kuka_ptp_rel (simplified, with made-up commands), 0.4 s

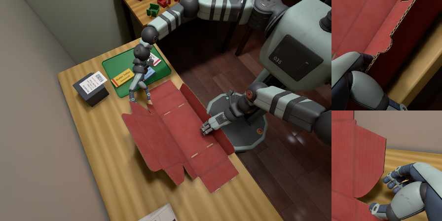R joints 83 55 94 70 34 -25 -41, 635 -255 107, 0 80 -60, 100 -5 -8, 41, tips 12 18 104, 17 73 105, 3 72 105, -11 71 102. L joints 111 4 60 117 61 31 8, 438 -8 15, 1 0 -100, -98 21 -1, 81, tips 12 11 103, 17 -89 104, 3 -85 106, -10 -90 102. Torso joints 679. Base. Camera 731 77 759, -20 -33 -92, -82 57 -3

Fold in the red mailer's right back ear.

R: PTP_REL {A1 2.03, A2 -1.57, A3 -2.08, A4 -4.28, A5 1.23, A6 4.51, A7 -10.95}
R: GRIP(52.4)
R: SET_thumb({thumb_x -0.1, thumb_y -3.9, thumb_z -0.1})
R: SET_index({index_x -0.1, index_y 1.2, index_z 0.1})
R: SET_middle({middle_x 0.2, middle_y 1.2, middle_z 0.0})
R: SET_ring({ring_x 0.0, ring_y 0.9, ring_z 0.5})
L: PTP_REL {A1 0.27, A2 0.08, A3 0.20, A4 0.07, A5 0.13, A6 -0.32, A7 0.03}
L: SET_middle({middle_x 0.0, middle_y -3.8, middle_z -0.4})
SET_torso({t1 -2.2})
